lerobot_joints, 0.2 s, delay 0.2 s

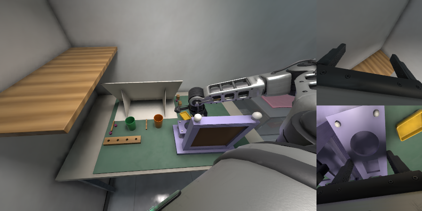R joints 74 76 -106 121 -114 80 -14, 293 -370 99, -12 -23 -97, 90 -44 0, 82. L joints 151 8 -105 45 -92 88 -134, 534 145 805, 85 27 -45, 30 -95 0, 110. Torso joints 482. Base. Head -29 46. Camera 111 -39 576, 61 -33 -72, -48 -88 0
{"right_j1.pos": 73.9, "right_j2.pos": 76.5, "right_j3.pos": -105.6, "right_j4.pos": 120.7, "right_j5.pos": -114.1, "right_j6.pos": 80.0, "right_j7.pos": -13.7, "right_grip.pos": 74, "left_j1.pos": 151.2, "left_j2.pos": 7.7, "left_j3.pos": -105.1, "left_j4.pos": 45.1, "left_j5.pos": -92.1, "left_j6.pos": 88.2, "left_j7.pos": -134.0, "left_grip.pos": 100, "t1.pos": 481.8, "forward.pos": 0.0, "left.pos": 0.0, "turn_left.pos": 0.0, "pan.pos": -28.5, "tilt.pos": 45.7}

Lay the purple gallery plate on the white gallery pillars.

{"right_j1.pos": 73.7, "right_j2.pos": 76.4, "right_j3.pos": -105.7, "right_j4.pos": 120.7, "right_j5.pos": -114.4, "right_j6.pos": 79.8, "right_j7.pos": -13.4, "right_grip.pos": 65, "left_j1.pos": 151.2, "left_j2.pos": 7.7, "left_j3.pos": -105.1, "left_j4.pos": 45.1, "left_j5.pos": -92.1, "left_j6.pos": 88.2, "left_j7.pos": -134.0, "left_grip.pos": 100, "t1.pos": 481.9, "forward.pos": -0.1, "left.pos": 0.0, "turn_left.pos": 0.0, "pan.pos": -28.5, "tilt.pos": 45.7}
